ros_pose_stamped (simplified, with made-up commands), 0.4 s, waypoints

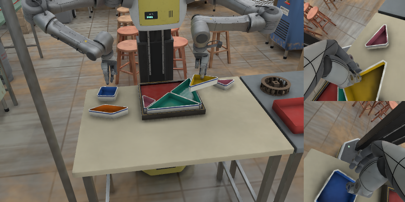R 320 -302 67, 30 -7 -95, -93 22 -31, 32, tips 15 26 134, 26 74 135, 6 74 135, -11 44 71. L 423 160 103, 28 -10 -95, 88 -36 30, 0, tips 17 -42 135, 26 -56 136, 7 -58 134, -11 -47 60. Base. Camera 1535 -212 746, -82 9 -56, 13 99 -4
right_pose: {position: {x: 0.3195, y: -0.3024, z: 0.0675}, orientation: {x: -0.614, y: 0.774, z: -0.122, w: 0.096}}
right_gripper: {position: 0.0322}
right_thumb: {thumb_x: 0.0146, thumb_y: 0.0259, thumb_z: 0.1336}
right_index: {index_x: 0.0261, index_y: 0.0744, index_z: 0.1351}
right_middle: {middle_x: 0.0062, middle_y: 0.0743, middle_z: 0.1349}
right_ring: {ring_x: -0.0106, ring_y: 0.0436, ring_z: 0.0714}
left_pose: {position: {x: 0.4229, y: 0.1596, z: 0.1034}, orientation: {x: 0.820, y: 0.553, z: 0.088, w: 0.122}}
left_gripper: {position: 0.0000}
left_thumb: {thumb_x: 0.0171, thumb_y: -0.0418, thumb_z: 0.1345}
left_index: {index_x: 0.0257, index_y: -0.0564, index_z: 0.1362}
left_middle: {middle_x: 0.0067, middle_y: -0.0576, middle_z: 0.1343}
left_ring: {ring_x: -0.0106, ring_y: -0.0467, ring_z: 0.0601}
base: {forward: 0.0000, left: 0.0000, turn_left: 0.000}

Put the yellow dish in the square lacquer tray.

right_pose: {position: {x: 0.3200, y: -0.3028, z: 0.0681}, orientation: {x: -0.614, y: 0.774, z: -0.122, w: 0.096}}
right_gripper: {position: 0.0325}
right_thumb: {thumb_x: 0.0143, thumb_y: 0.0261, thumb_z: 0.1336}
right_ring: {ring_x: -0.0106, ring_y: 0.0435, ring_z: 0.0711}
left_pose: {position: {x: 0.3801, y: 0.0487, z: 0.1042}, orientation: {x: 0.775, y: 0.613, z: 0.095, w: 0.120}}
left_gripper: {position: 0.0006}
left_thumb: {thumb_x: 0.0199, thumb_y: -0.0650, thumb_z: 0.1252}
left_index: {index_x: 0.0230, index_y: -0.0438, index_z: 0.1308}
left_middle: {middle_x: 0.0059, middle_y: -0.0494, middle_z: 0.1300}
left_ring: {ring_x: -0.0106, ring_y: -0.0461, ring_z: 0.0603}
